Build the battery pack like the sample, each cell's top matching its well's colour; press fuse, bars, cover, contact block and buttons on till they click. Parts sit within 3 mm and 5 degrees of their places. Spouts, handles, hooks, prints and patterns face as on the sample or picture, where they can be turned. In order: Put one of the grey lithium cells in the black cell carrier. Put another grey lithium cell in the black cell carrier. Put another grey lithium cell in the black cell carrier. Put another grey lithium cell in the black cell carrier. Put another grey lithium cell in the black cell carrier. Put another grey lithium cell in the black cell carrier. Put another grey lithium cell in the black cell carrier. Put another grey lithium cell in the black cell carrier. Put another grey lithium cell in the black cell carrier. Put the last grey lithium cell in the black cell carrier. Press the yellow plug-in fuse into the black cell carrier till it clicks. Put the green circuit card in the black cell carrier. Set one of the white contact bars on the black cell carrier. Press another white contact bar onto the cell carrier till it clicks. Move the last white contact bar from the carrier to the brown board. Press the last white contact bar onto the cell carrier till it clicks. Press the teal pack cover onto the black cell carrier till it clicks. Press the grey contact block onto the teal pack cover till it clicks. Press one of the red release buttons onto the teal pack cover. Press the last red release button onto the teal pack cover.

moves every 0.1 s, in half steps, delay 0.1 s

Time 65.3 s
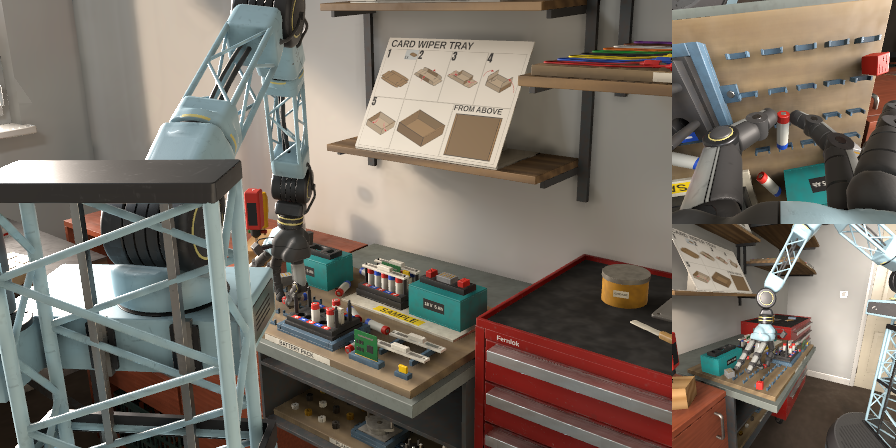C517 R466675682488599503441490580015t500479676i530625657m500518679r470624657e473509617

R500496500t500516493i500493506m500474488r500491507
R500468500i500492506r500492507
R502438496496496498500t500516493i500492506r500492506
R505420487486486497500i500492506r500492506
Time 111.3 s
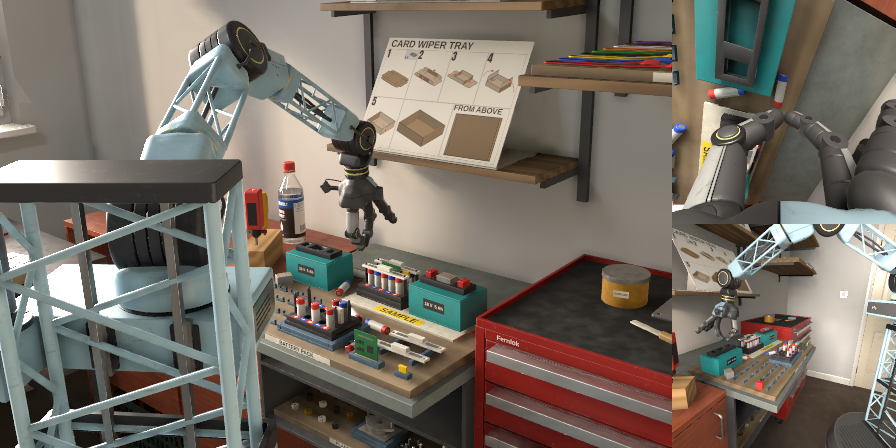C517 R514657722505599512548487587000t500488676i530624658m500510678r470621660e451531632

R500500500t500512495i500493506m500482492r500497502
Rt500511495i500492506m500484492r500491507
Rt500504498i500492506m500493497r500488509
Rt500501499i500492506m500497499r500495503
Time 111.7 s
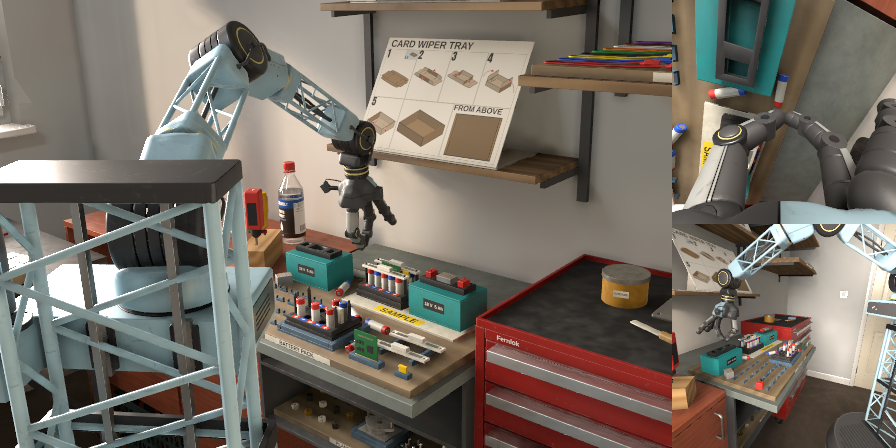C517 R514656722505599512549487586000t500490675i530619662m500508677r470615665e451531632

Ri500492505r500503498
R502512496498504499500t500499499i500496503m500499499
R505530489493510497500t500497500i500505496m500502500r500513490
R508548486487514495500t500495500i500512491m500505500r500508494
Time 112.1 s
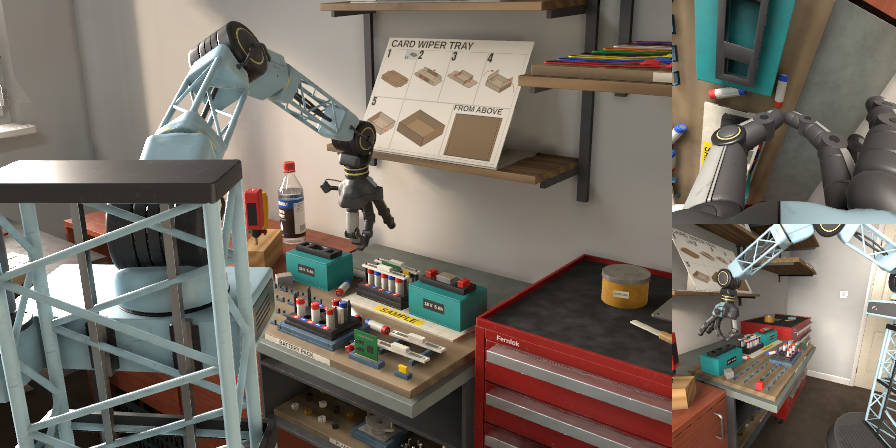C517 R514657722505599512549487586000t500489676i530610668m500508678r470608670e451532632

R510556491484516496500t500492501i500513490m500509501r500506495
R514552497483516500500t500490500m500511500r500505496
R514542503484514502500t500489500i500505496m500512500r500505496
R510526506488508502500
